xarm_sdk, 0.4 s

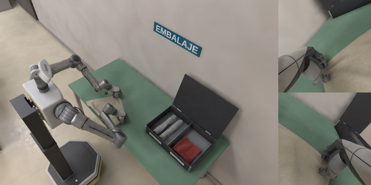R 514 -243 16, -1 -3 -100, 86 -51 1, 32, tips 14 25 134, 25 73 135, 6 72 135, -11 71 131. L 655 4 17, 3 2 -100, -86 51 -1, 27, tips 15 -27 134, 25 -72 135, 7 -70 135, -11 -71 131. Base. Camera -143 -1110 1603, 47 47 -75, 72 -69 2
right.set_servo_cartesian([514.1, -242.9, 16.2, 179.4, 1.9, 59.5])
right.set_gripper_position(258)
right.move_thumb(14.3, 24.6, 134.0)
right.move_index(24.8, 72.9, 135.1)
right.move_middle(6.4, 71.7, 135.1)
right.move_ring(-11.4, 71.1, 131.3)
left.set_servo_cartesian([655.0, 3.9, 16.6, -179.2, 2.0, -120.3])
left.set_gripper_position(224)
left.move_thumb(14.7, -27.4, 134.4)
left.move_index(24.9, -71.6, 135.4)
left.move_middle(6.5, -70.3, 135.4)
left.move_ring(-11.4, -70.6, 131.4)
base.move(0.0, 0.0, 0.0)

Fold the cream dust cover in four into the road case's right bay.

right.set_servo_cartesian([513.9, -243.4, 12.9, 179.3, 2.0, 59.4])
right.set_gripper_position(166)
right.move_thumb(15.4, 30.5, 134.0)
right.move_index(24.7, 66.6, 135.1)
right.move_middle(6.4, 64.8, 135.1)
right.move_ring(-11.4, 63.1, 131.3)
left.set_servo_cartesian([654.9, 4.4, 13.5, -179.4, 2.1, -120.3])
left.set_gripper_position(105)
left.move_thumb(16.1, -35.5, 134.5)
left.move_index(24.9, -63.8, 135.4)
left.move_middle(6.5, -62.2, 135.4)
left.move_ring(-11.4, -62.6, 131.4)
base.move(0.0, -0.1, 0.0)
